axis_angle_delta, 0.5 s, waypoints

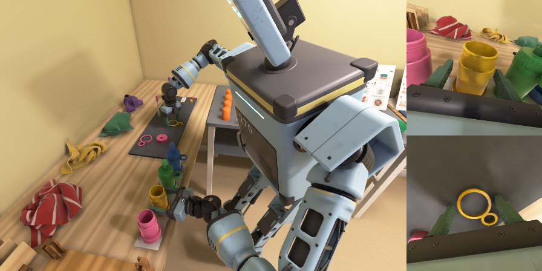R 287 -560 26, 0 1 -100, -86 -51 0, 78. L 453 -11 71, 78 -60 -17, -61 -79 -1, 80. Base. Camera 445 464 718, -26 -75 -61, -95 32 1

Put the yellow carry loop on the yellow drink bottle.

right position: 0.0 0.0 0.0; gripper: 5.7
left position: 0.0 0.0 0.0; rotation: 0.27 0.24 0.93 0.1; gripper: 4.8
base: 0.0 0.0 0.0
